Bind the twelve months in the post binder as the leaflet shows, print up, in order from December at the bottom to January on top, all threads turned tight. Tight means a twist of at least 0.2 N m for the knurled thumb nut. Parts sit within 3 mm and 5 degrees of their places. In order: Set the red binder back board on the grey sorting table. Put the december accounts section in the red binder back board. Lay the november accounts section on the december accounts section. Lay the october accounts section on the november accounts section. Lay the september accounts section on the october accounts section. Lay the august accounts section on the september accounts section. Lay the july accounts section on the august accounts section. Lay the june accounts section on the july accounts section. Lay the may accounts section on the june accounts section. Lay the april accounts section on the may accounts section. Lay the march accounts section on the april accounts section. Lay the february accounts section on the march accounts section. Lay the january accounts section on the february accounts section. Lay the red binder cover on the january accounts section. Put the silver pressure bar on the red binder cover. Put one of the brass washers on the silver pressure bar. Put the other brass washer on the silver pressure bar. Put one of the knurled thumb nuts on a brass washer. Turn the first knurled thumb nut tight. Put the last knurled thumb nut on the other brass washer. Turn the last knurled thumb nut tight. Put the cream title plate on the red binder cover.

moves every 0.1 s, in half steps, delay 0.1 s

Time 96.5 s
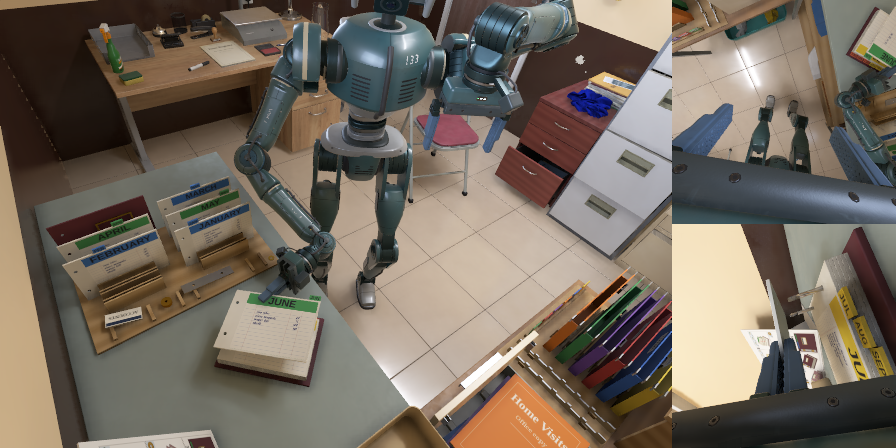C547 R472698368436510423514599501003e456662456 L568602401499600500400499496110e617562456

R501508498
R501508498
R499508498
R500510500
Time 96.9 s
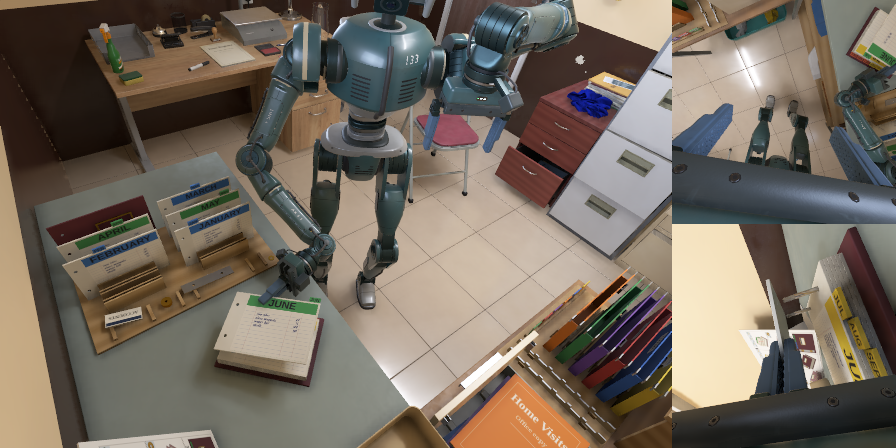C547 R472699367436510423514599501003e458662456 L568602401499600500400499496110e617562456

R500510500
R500510500498500499500
R500510500
R501512502
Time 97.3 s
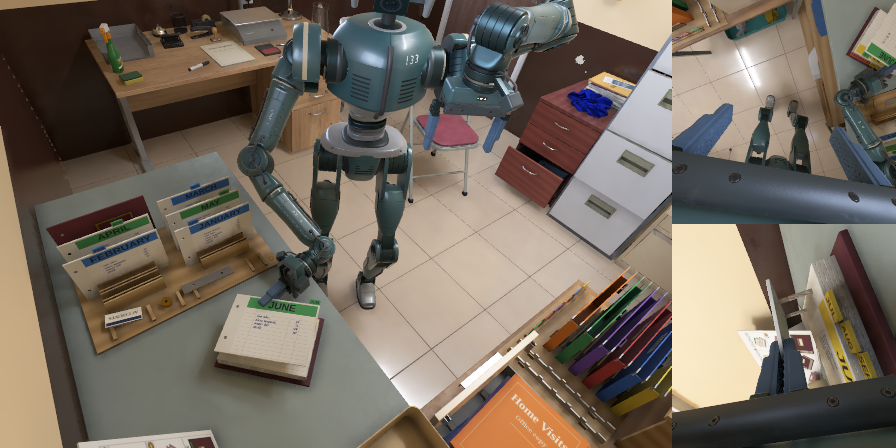C547 R472701367436510423514599501003e459663456 L568602401499600500400499496110e617562456

R501510502e507498496
R502510499e507498496
R502510499
R502512499
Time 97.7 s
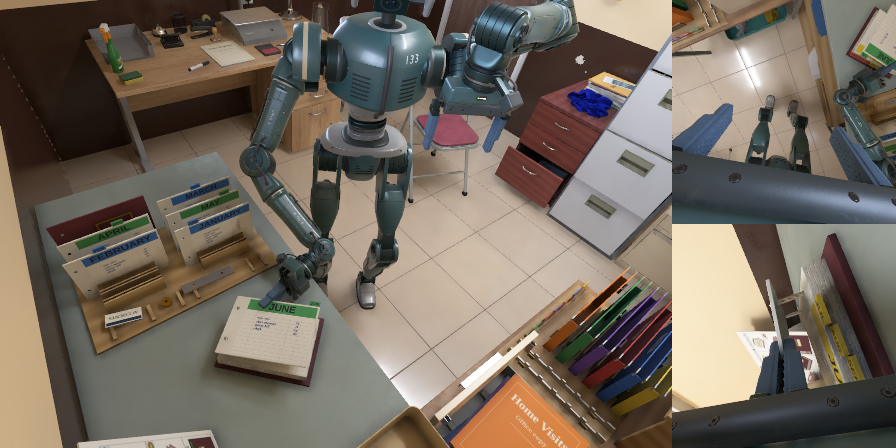C547 R472704367436509423514599500003e460663456 L568602401499600500400499496110e617561456

R502510499500500500500
R501510502
R501510502
hold
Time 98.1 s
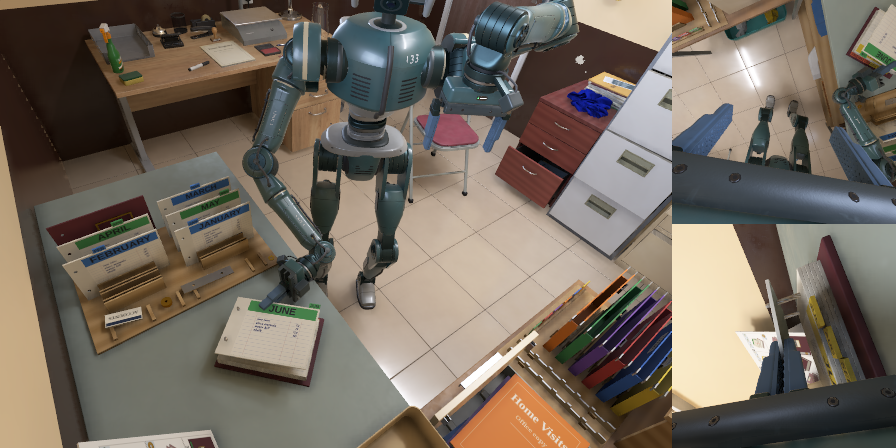C547 R472705367436508424513599500003e462664456 L568602401499600500400499496110e617562456

hold
R499502498
R499496498
R500494500
